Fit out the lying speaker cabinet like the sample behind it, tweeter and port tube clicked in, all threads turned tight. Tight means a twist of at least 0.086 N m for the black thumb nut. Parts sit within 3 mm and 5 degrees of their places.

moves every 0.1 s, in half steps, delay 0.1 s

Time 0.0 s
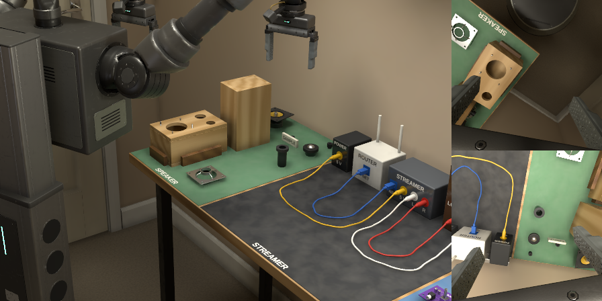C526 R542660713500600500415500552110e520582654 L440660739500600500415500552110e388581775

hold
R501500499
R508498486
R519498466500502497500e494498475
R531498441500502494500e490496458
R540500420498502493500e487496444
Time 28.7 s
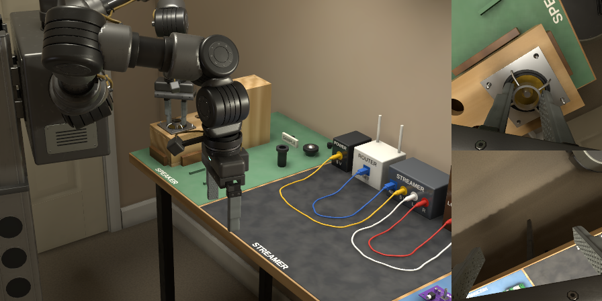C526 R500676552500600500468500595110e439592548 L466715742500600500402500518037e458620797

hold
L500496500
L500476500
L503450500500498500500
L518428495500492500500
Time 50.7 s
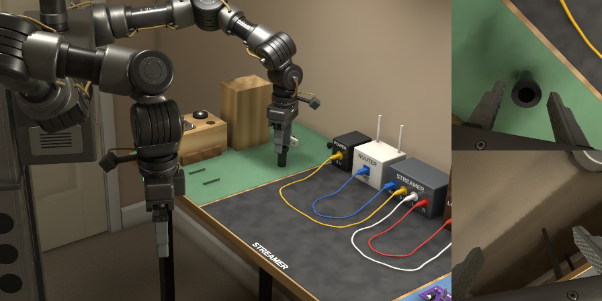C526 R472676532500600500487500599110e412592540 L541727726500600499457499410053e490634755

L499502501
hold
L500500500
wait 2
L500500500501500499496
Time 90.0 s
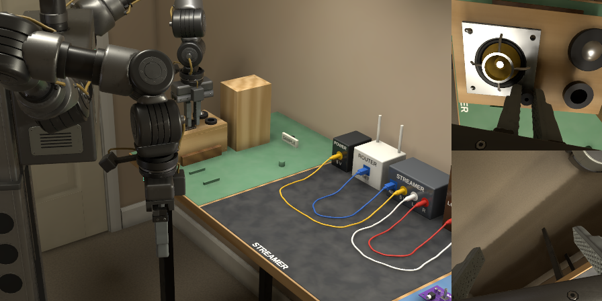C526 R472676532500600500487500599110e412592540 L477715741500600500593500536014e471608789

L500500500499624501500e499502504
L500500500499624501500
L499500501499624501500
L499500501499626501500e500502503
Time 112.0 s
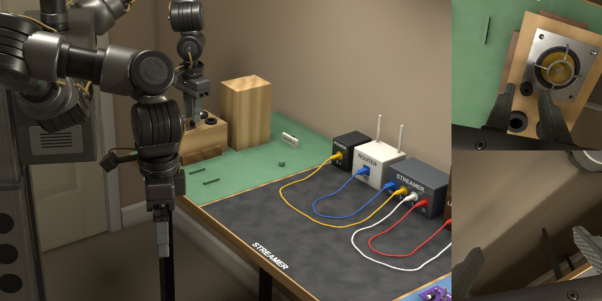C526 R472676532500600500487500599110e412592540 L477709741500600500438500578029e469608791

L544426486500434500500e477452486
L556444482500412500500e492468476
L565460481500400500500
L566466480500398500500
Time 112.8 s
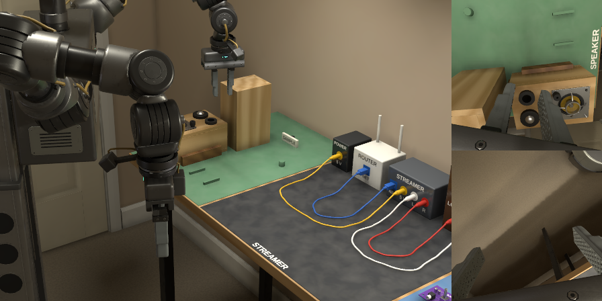C526 R472676532500600500487500599110e412592540 L500689733499600501406499466029e468597782

L562480490500400500500
L561484494501398499500
L562488498501398499500
L560492504501398499500e521516473
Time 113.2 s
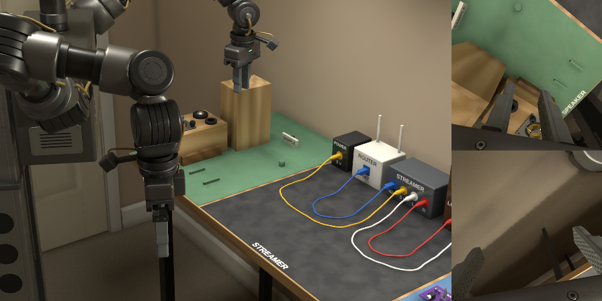C526 R472676532500600500487500599110e412592540 L513685731499600501452500412029e471598775

L558496508501398499500e513506471
L558498514501398499500e515510473
L557504521500398497500e518518478
L556510525500398497500e518520481
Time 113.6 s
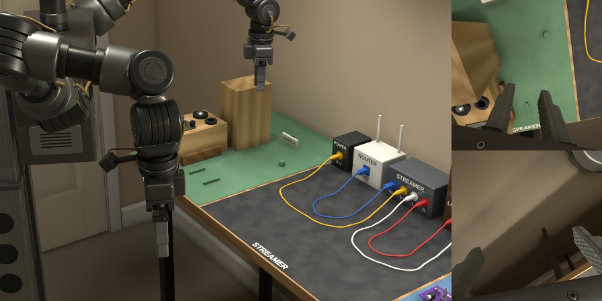C526 R472676532500600500487500599110e412592540 L525684733499600500522500402029e475601769

L555514533503398497500e518524481
L553516540503398497500e524532481
L551522543503398497500e521532481
L546526541501400499500e521534481
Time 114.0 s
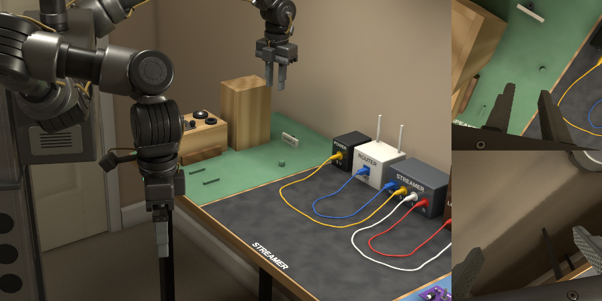C526 R472676532500600500487500599110e412592540 L536687740500600501582501442029e479606766

L542528540501398499500e522538480
L538532542501396499500e524542481
L535536539501398499500e524550481
L531538537501398499500e522548480
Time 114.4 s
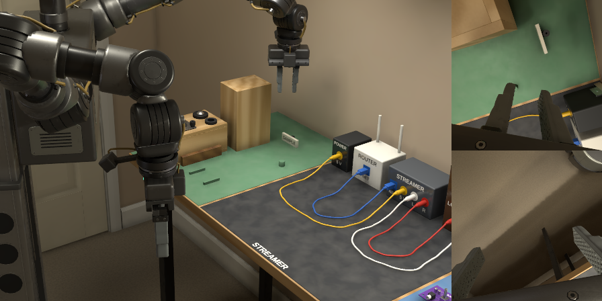C526 R472676532500600500487500599110e412592540 L545693748499600501599500511029e484614761

L525542535500398500500e517546485
L521544533500398500500e515546487
L515548534501398499500e514550494
L512550531501398499500e510546504
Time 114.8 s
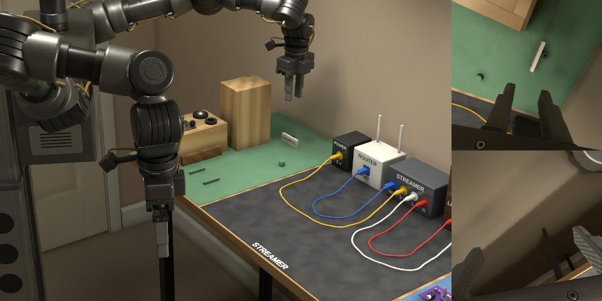C526 R472676532500600500487500599110e412592540 L550702756498600501567501574029e487624758

L506554531501398499500e507546510
L505556530501398499500e506542514
L504560528500398497500e503548514
L505560530500400497500e503550511
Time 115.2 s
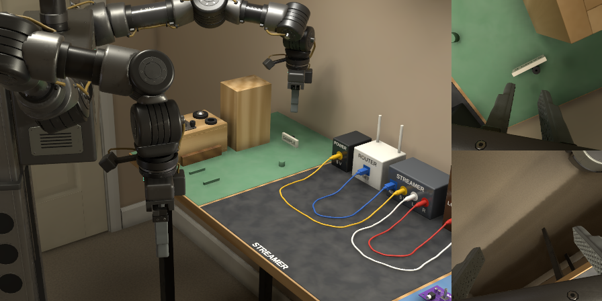C526 R472676532500600500487500599110e412592540 L551713762499600501501499600029e489634759

L503562525499412499500e503558500
L503560520501428499500e503558489
L502552510501456499500
L502540504500482500500
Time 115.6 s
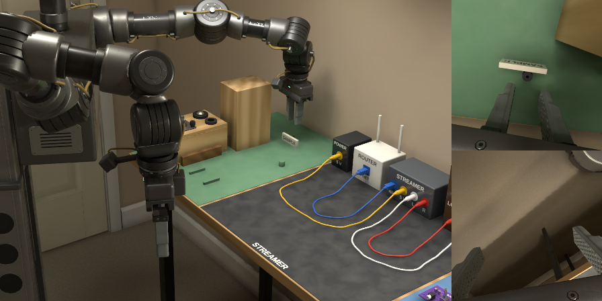C526 R472676532500600500487500599110e412592540 L552726766499600500446499584029e490645759

L501524501
L500508500
hold
hold
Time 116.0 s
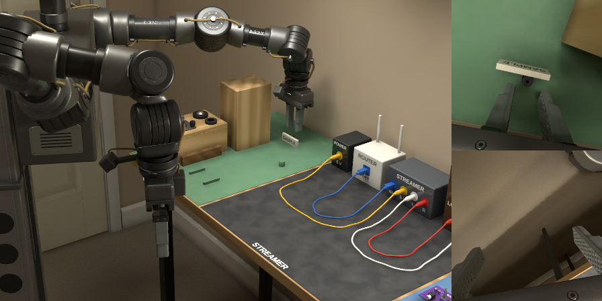C526 R472676532500600500487500599110e412592540 L552730767499600500443500582029e491650757

hold
L500510500
L500520500
L499528499
L500528500
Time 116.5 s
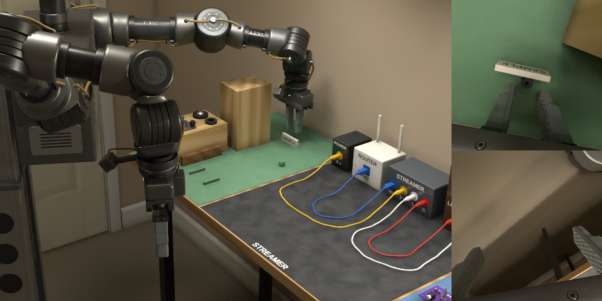C526 R472676532500600500487500599110e412592540 L552732767499600500443500582029e491652757

L497528500
L500524500
L500516500
L500512500
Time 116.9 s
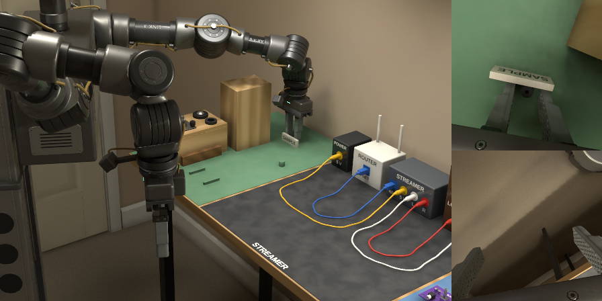C526 R472676532500600500487500599110e412592540 L552737767499600500443500582029e491655757

hold
hold
hold
L500498500500502500495
hold
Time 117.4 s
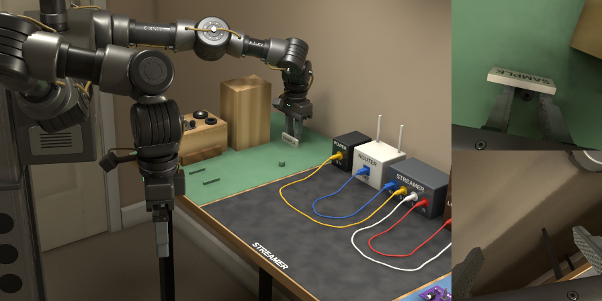C526 R472676532500600500487500599110e412592540 L552739767499600500443500582029e490657756

L500500500
L500500500500500500495
hold
L500500500500500500495
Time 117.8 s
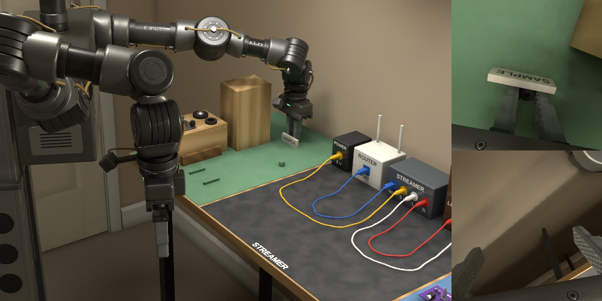C526 R472676532500600500487500599110e412592540 L552739766499600500444499583019e490657756

hold
L500500500500500500495
L499500501
hold
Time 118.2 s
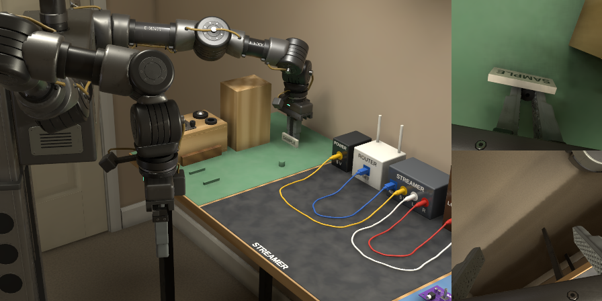C526 R472676532500600500487500599110e412592540 L552739766499600500444499583015e490657756

L499496501
L500476500
L500450500
L494422506501502499500e497436535
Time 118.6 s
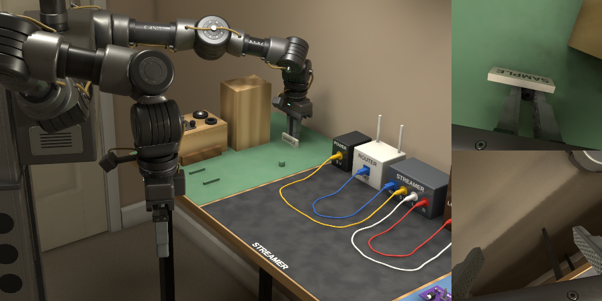C526 R472676532500600500487500599110e412592540 L552737766499600500444500583015e491655757

L489406514500508500500e490410557
L475404535500522500500
L457416553499534501500
L451424566499542499500
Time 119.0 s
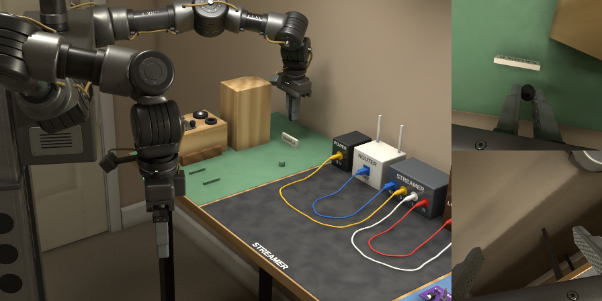C526 R472676532500600500487500599110e412592540 L550720770500600501450499586015e488639767

L445432572500544500500
L441438571500546500500
L435440568499546501500
L424444560500540503500e431440578
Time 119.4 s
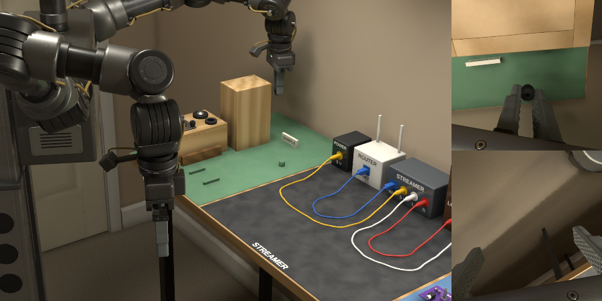C526 R472676532500600500487500599110e412592540 L539705784501600501479500598015e478625789

L412452549500534503500e424436571
L400462529500524503500e420446570
L393474508499514504500e420466567
L394484484500508506500e429480557
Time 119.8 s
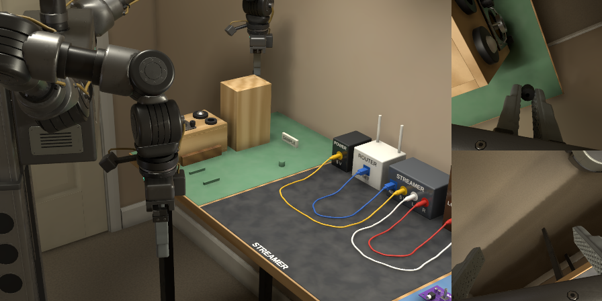C526 R472676532500600500487500599110e412592540 L522695794500600500503500600015e462613805

L397492466499506504500e437480543
L410496453500506503500e450476527
L422498448500506503500e465480516
L441498455500506503500
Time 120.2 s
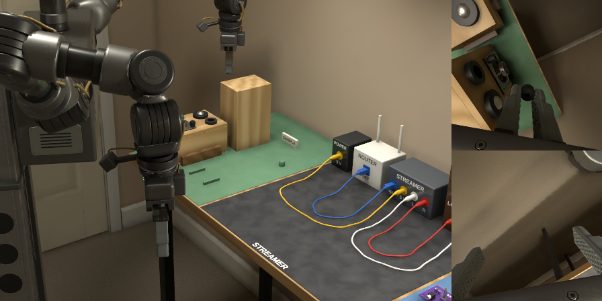C526 R472676532500600500487500599110e412592540 L501693789499600501509500600015e449608814

L458500466499504501500
L477500481
hold
hold
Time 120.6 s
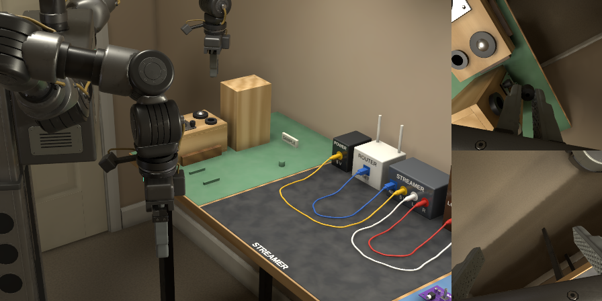C526 R472676532500600500487500599110e412592540 L491693781498600501512500599015e445607816

hold
hold
L501500499
L503500497 B500500501
R503500503 L503500497500502500500 B500500503
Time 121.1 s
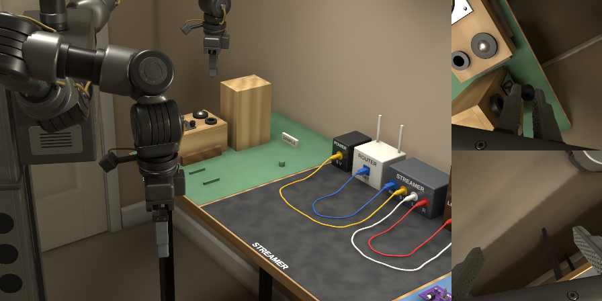C526 R472676532500600500487500599110e412592540 L491693781498600500512500599015e445607816

R507500504500498500500 L504500496 B500500506
R510500507 L506500494 B500500508
R510500507500498500500 L508500494500502500500 B500500510
R510500507 L511500491500504500500 B500500512
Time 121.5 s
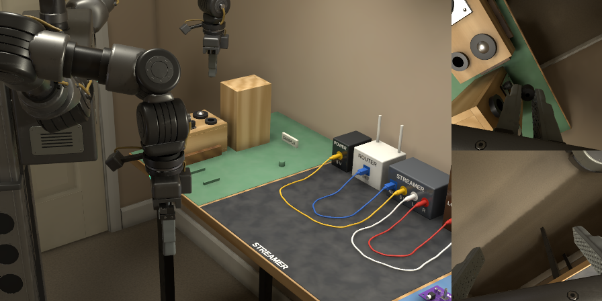C526 R476676534500600500485500599110e415592541 L491693782498600500511500599015e444607816

R509500505500498500500 L514500486500504500500 B500500514
R509500505 L517500483500504500500 B500500515
R509500505500498500500 L521500478500506500500 B500500516
R509498505 L525500477500506500500 B500500518
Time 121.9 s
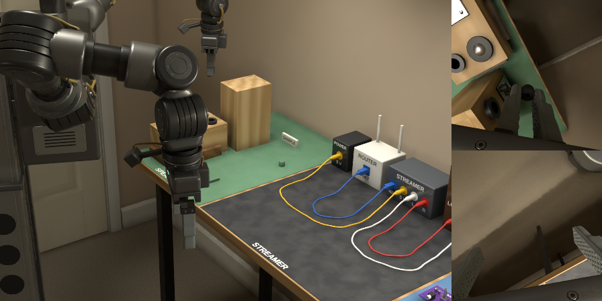C526 R483676539500600500480500598110e422592542 L489693783497600501510500599015e442606816

R507498504 L526500475500506500500 B500500519
R506500506500498500500 L526500472500508500500 B500500521
R506500506 L528500471499508499500 B500500522
R504500504 L529500470499508499500e529492472 B500500522
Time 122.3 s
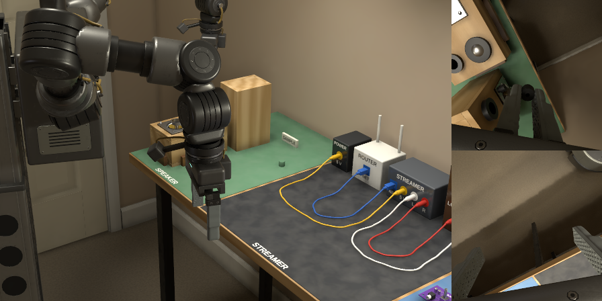C526 R493676546500600500473500596110e432592545 L488693784497600501509500600015e440606814

R503500503 L533500468500510500500 B500500523
R503500503 L536500465500510500500 B500500524
R503500503 L536500465500510500500 B500500524
L536500465500510500500 B500500523
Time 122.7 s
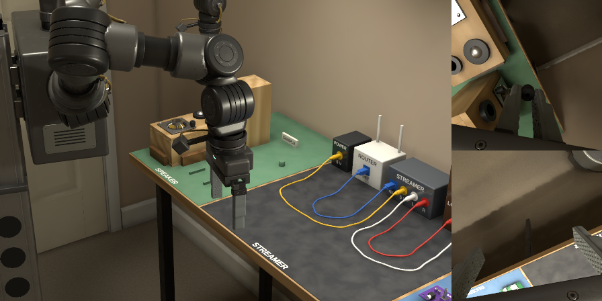C526 R503676555500600500466500594110e442592548 L488693785497600500509500600015e437605812

L536500465501510499500 B500500523
R499500499 L536500465500510497500 B500500522
L534500464499510499500 B500500522
R499500499 L534498464500510500500 B500500522
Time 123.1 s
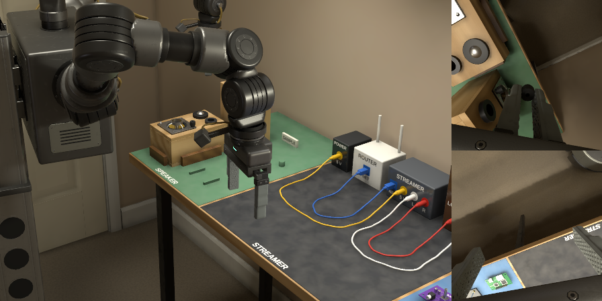C526 R512676563500600500459500591110e452591553 L488693785498600501509499600015e435605809

R499498499 L535498467500510500500e534494461 B500500521
R497498497 L533500468500510500500 B500500519
R494500494 L532500470500508500500 B500500518
R493500493 L530500468500508500500 B500500516
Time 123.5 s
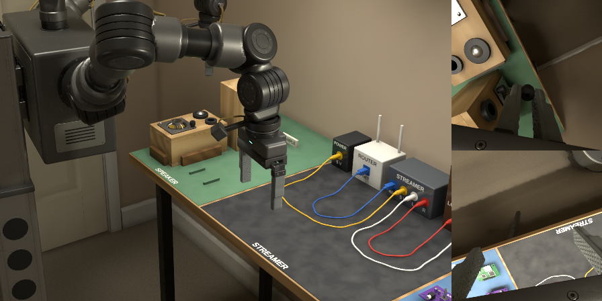C526 R518676571500600500453500589110e459592557 L488693784498600500509500600015e434604805

R494500494500502500500 L528500471500508500500 B500500515
R496500493 L525500474500508500500 B500500513
R496500493500502500500 L524500478500506500500 B500500511
R494498492 L521500481500506500500 B500500509
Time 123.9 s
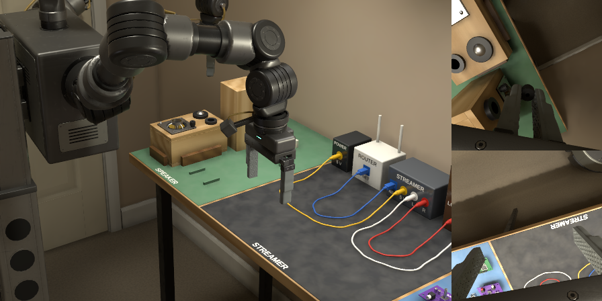C526 R522676576500600500450500587110e464592560 L489693783497600501510500599015e434605801

R491498492500502500500 L517498483 B500500507
R491500492 L514498486500504497500 B500500505
R493500490500502500500 L511500488 B500500503
R493500490500502500500 L508500491500502500500
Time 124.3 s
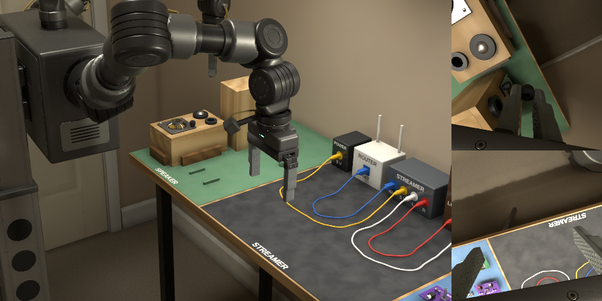C526 R523676577500600500449500586110e464592561 L491693782498600501512500599015e435605799

R494500492500502500500 L507500493
R493500493 L506500494500502500500
L503500497500502500500
hold
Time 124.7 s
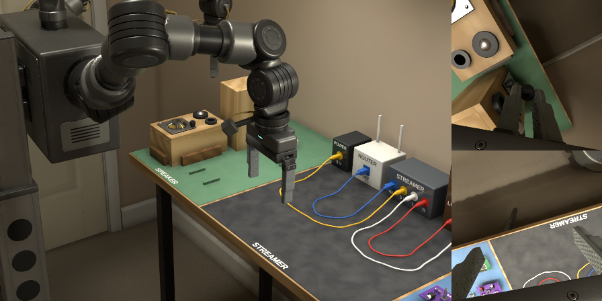C526 R522676576500600500450500587110e463592560 L492693780498600501512500599015e436605798

hold
L483498486500504500500
L462496467499508499500
L442494448500514497500
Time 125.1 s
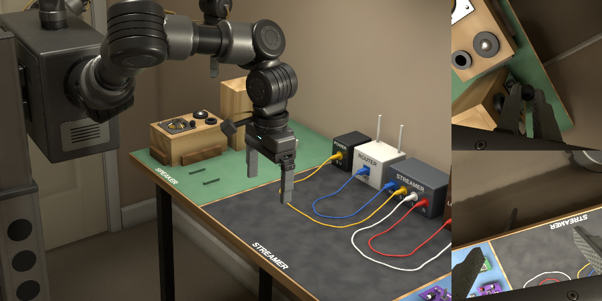C526 R522676576500600500450500587110e463592560 L491693780498600501514500599015e436605798

L429494438499516499500
L422498431499514499500e475482512
L420504430499510501500
L419514426
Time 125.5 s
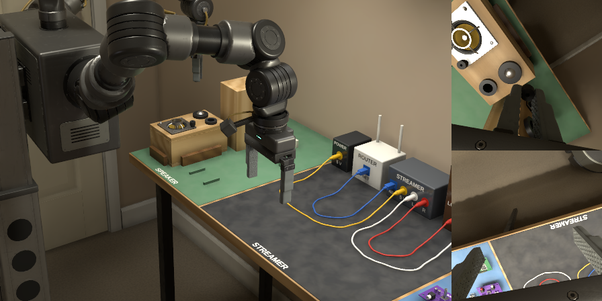C526 R522676576500600500450500587110e463592560 L478692768500600501523499597015e430602802

L422526426500498503500
L429542430
L438552435499502501500e535522478
L453560447497508500500e539530476
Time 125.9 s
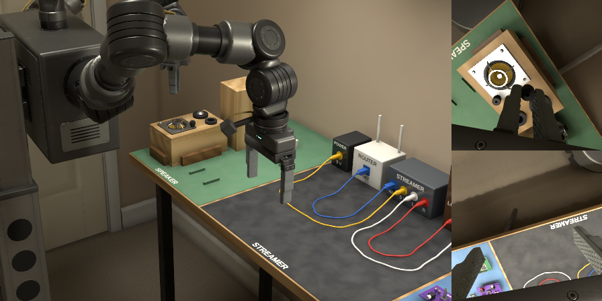C526 R522676576500600500450500587110e463592560 L462697753499600501524499597015e432603800

L469562463499512499500
L484554479499510499500
L494542492
L500522500
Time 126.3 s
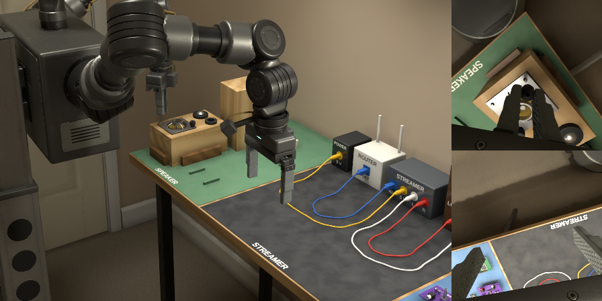C526 R522676575500600500450500587110e463592560 L455709745500600500531500595015e440610796

L501508501
hold
hold
L499500501500488500500
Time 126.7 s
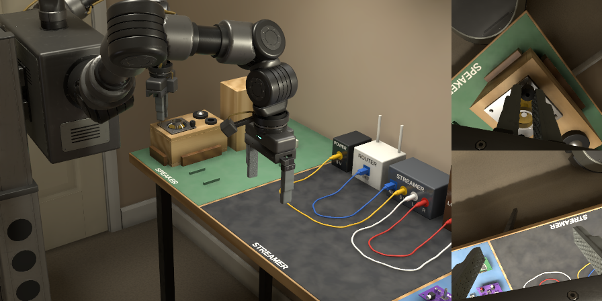C526 R522676576500600500450500587110e463592560 L455712744500600500531500595015e441613796

L499500501500476500500
L500502500500480500500
L499504499
hold
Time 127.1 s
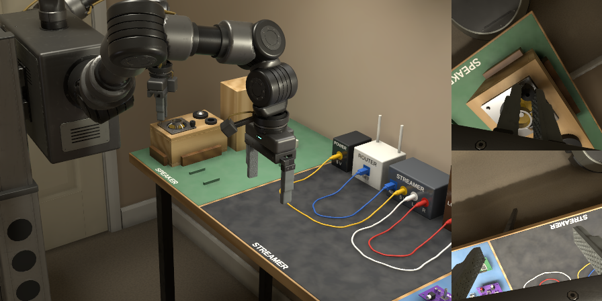C526 R522676576500600500450500587110e463592560 L455712744500600500520500598015e441613796

L500504500
L501504501
L499506501
L499506501
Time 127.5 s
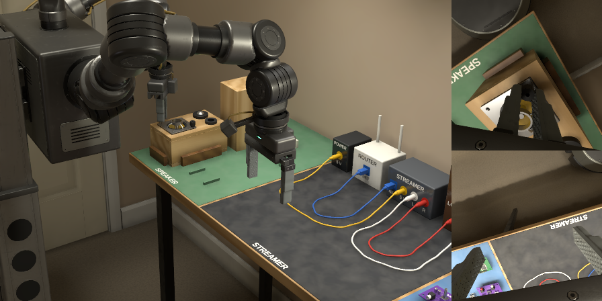C526 R522676576500600500450500587110e463592560 L455713744500600500520500598015e442614796

L500506500
L500506500
L500506500
L500504500500500500505
